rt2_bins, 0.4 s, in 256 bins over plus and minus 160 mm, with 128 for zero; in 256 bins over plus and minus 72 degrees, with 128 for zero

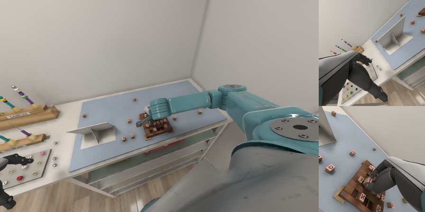R 449 -213 74, 0 1 -100, 97 -25 0, 5, tips 15 32 124, 16 59 126, 6 44 63. L 427 256 161, 0 0 -100, -98 20 0, 96, tips 15 12 123, 21 -106 124, 4 -106 125. Base. Head -35 45. Camera 126 -47 552, 58 -41 -71, -57 -82 0

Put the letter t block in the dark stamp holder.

0 128 127 120 127 127 125 255 128 128 128 128 128 128 128 128 128 128 128 128 128 128 128 0 128 128 128 128 128 128 128 128 128 128 128 128 128 128
